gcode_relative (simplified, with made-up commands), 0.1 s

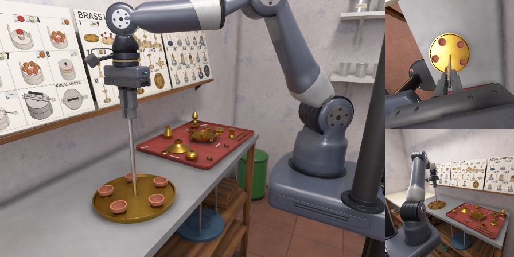R 483 351 250, 0 1 -100, 100 4 0, 12. Base. Camera 1 829 427, 49 -81 -31, -85 -52 0

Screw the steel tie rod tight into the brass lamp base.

G91 G1 X0.0 Y0.0 Z0.0 A0.0 B0.0 C0.0 S29.7
